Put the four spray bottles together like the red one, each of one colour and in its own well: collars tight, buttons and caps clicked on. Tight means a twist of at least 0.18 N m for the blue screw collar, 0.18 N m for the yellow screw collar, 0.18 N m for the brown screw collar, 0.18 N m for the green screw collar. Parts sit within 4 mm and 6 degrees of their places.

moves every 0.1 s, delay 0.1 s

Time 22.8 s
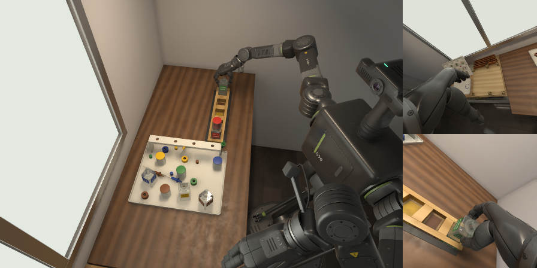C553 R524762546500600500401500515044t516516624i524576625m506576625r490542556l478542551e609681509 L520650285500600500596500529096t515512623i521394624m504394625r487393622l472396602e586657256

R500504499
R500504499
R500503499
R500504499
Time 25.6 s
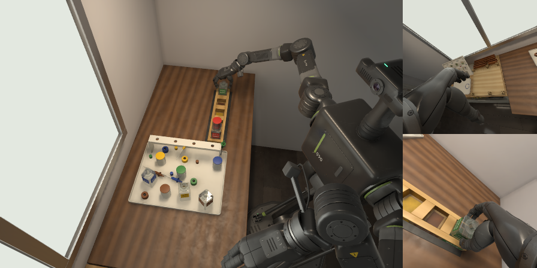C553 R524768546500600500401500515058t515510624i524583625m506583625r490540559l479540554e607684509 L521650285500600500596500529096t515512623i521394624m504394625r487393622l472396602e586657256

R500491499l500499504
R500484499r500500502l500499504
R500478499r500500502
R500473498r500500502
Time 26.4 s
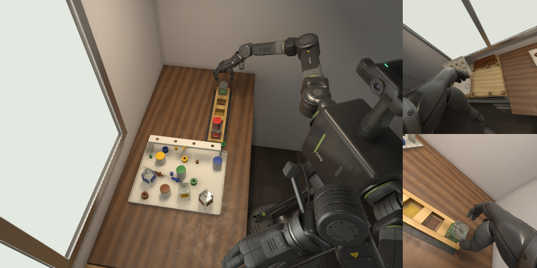C553 R524754546500600501401500515059t515510624i524584625m506584625r490540565l478539559e611677509 L521650285500600500596500529096t515512623i521394624m504394625r487393622l472396602e586657256

hold
hold
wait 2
Rt500497500i499505501m500493498
Rt500490501i496512501m499474485
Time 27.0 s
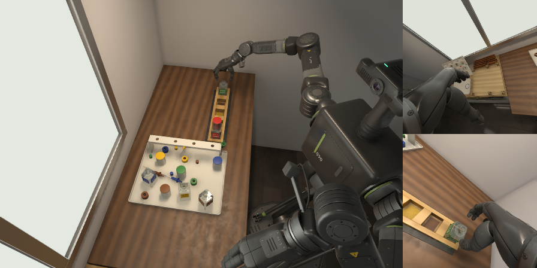C553 R524753546500600500401500515059t515509624i524584625m506583625r490540566l478539559e611677509 L521650285500600500596500529096t515512623i521394624m504394625r487393622l472396602e586657256

Rt500483500i494514500m499464467
Rt500483498i494514498m500473460
Rt500489498i495510498m501487467
hold
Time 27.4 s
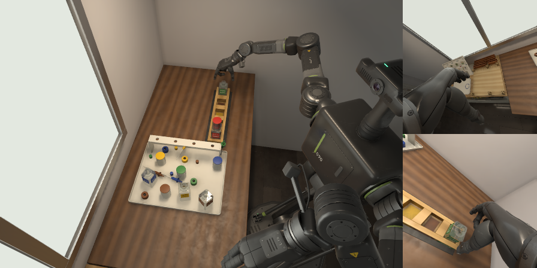C553 R524753546500600500401500515067t515491624i517602625m505546586r490540566l478539559e611677509 L521650285500600500596500529096t515512623i521394624m504394625r487393622l472396602e586657256

hold
Rm500500498
R500498497t500503501i500496501
R501497492500498500500t500509501i500491501
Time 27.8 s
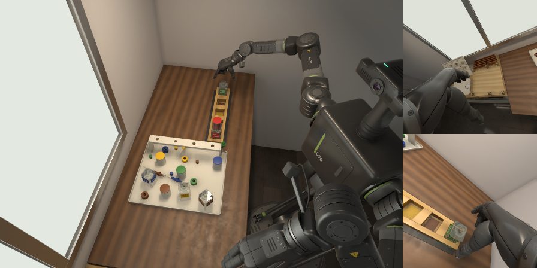C553 R524753546500600500401500515070t515488623i515603624m506543575r490540566l478539559e611677509 L521650285500600500596500529096t515512623i521394624m504394625r487393622l472396602e586657256

R503495484500494500500t500514501i500488500
R506494471500489500500t500513500i500494499
R508493459500485500500t500511500i500497498
R509493450500481500500t500512500i500494499
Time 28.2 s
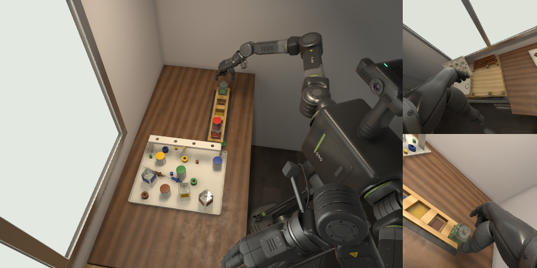C553 R526752537500600500400500504048t515503624i515590626m506544574r490540566l478539559e617676507 L520650285500600500596500529096t515512623i521394624m504394625r487393622l472396602e586657256

R509495447500479500500t500513500i500489500
R508496445500478500500t500511500i500488500
R507497446499478499500t500509500i500488500
R505497445499477499500t500508500i500488500
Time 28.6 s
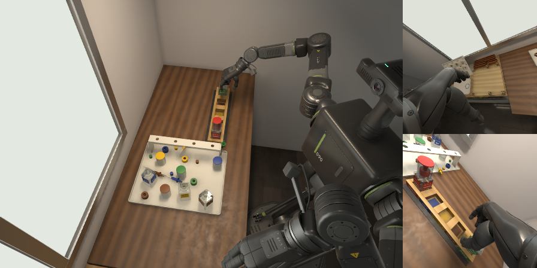C553 R530750516499600501403500474028t515518625i515578625m506544574r490540566l478539559e623676506 L521650285500600500596500529096t515512623i521394624m504394625r487393622l472396602e586657257

R503497444499476500500t500499500i500498500
R501497445499476500500t500506499i500492499m500500498r500500499l501501499
R500497444499475500500t500502500i500497500m501500500r500500501l501500500
R498497445500474499500t500504500m500500501r500500501
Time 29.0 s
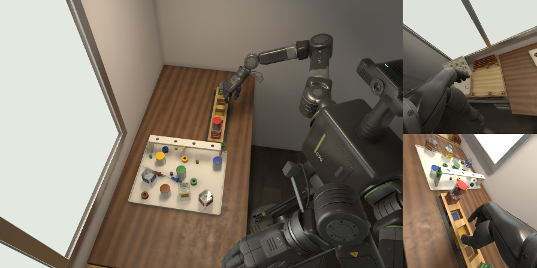C553 R531749493500600500418500443017t515523624i515568625m506543573r490540565l479539559e622677506 L521650285500600500596500529096t515512623i521394624m504394625r487393622l472396602e586657257

R497498444500473499500t500505499i500495499m500500501r500501500
R494498445500473500500t500501500i499500500
R492499446499473500500
R490499447499472500500
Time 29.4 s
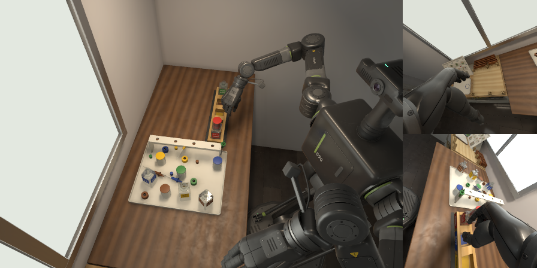C553 R530749471500600501446500416013t515527624i515566625m506543574r490541566l479539559e610678509 L521650285500600500596500529096t515512623i521394624m504394625r487393622l472396602e586657257

R487500448500471500500i500501500r500499501
R485501450500472500500
R484502453500473499500
R484505459500475499500
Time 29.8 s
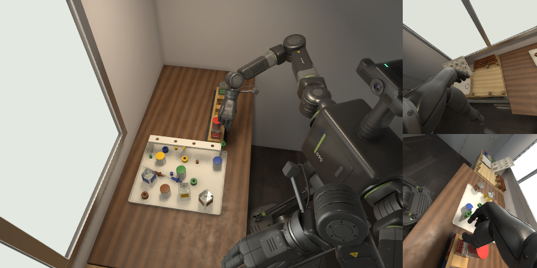C553 R525749450500600500483500401015t515526624i515568625m506543574r490540566l479539559e587681509 L520650285500600500596500529096t515512623i521394624m504394625r487393622l472396602e586657257

R486506466500479500500
R491506479500487500500
R495505488499493500500
hold
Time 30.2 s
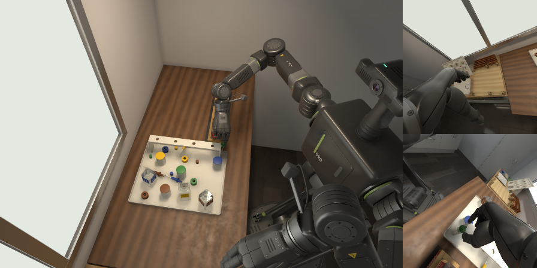C553 R519752438501600501510501400015t515526624i515568625m506543574r490540567l479539559e572683505 L520650284501600500596500529096t515512623i521394624m504394625r487393622l472396602e586657257

R500500499500499501500
hold
hold
hold
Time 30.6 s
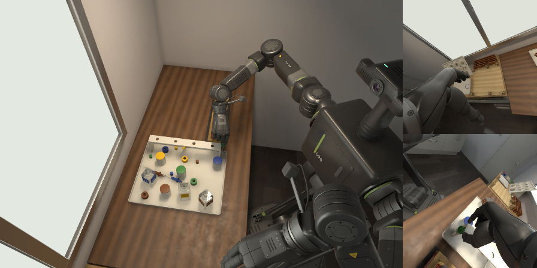C553 R519753437500600500511500401015t515526624i515568625m506543574r490540567l479539559e572683505 L520650284500600500596500529096t515512623i521394624m504394625r487393622l472396602e586657257

hold
R501499500
hold
R502499500
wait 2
R500503500
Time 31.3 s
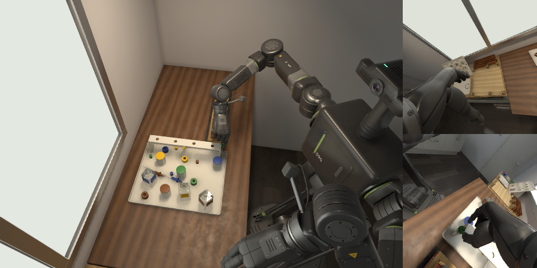C553 R519753438500600500511500401015t515526624i515568625m506543574r490540567l479539559e572683505 L520650284500600500596500529096t515512623i521394624m504394625r487393622l472396602e586657257

R500507500
R501512499
R501514499t500503500i500497500
R501512500t500505500i500495500
